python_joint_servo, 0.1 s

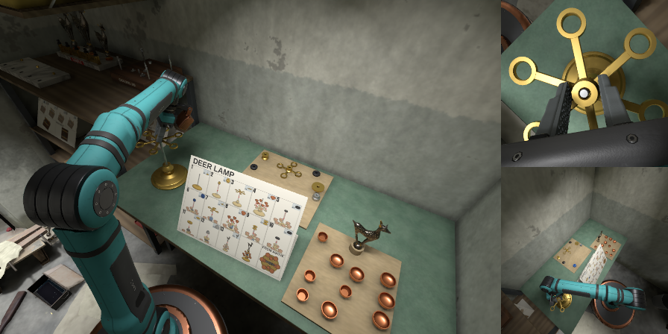R joints -8 3 94 22 98 57, 616 166 231, -29 33 -90, 75 67 0, 31. Camera -76 -372 805, 72 16 -67, 24 -97 2
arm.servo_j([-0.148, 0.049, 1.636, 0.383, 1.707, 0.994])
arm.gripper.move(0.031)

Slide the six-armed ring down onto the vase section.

arm.servo_j([-0.147, 0.055, 1.713, 0.379, 1.629, 0.964])
arm.gripper.move(0.020)
